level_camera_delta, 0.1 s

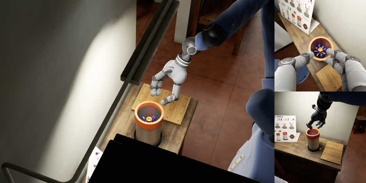R 120 1382 1100, -43 87 -26, -52 0 85, 37, tips 0 -31 176, 15 29 178, -15 29 178. Camera 1655, 1 78 63, 100 -2 0

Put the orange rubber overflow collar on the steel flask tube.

R518487493500500500540t500479500i500522500m500522500
